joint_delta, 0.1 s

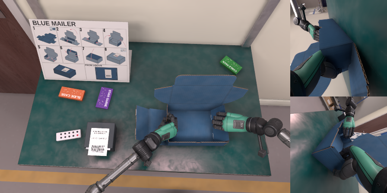R joints 61 55 -66 101 96 -42 -69, 532 -116 827, 40 13 -91, -2 99 14, 36, tips 15 22 124, 21 75 125, 4 71 125, -12 71 122, -27 72 109. L joints 39 57 -55 113 37 -20 -49, 549 122 824, 85 0 -52, -1 100 -1, 0, tips 12 -39 124, 17 -51 124, 5 -51 123, -12 -53 120, -27 -50 109. Torso joints 217. Base. Camera 210 210 1848, 40 1 -91, 2 -100 0

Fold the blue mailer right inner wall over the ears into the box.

R487501501491499514479498t500503500i500501500m500502500r500495500l500495500 L510490481467512516483500t508467483i502514494m500509497r500501500l500499500 T499 B500500500
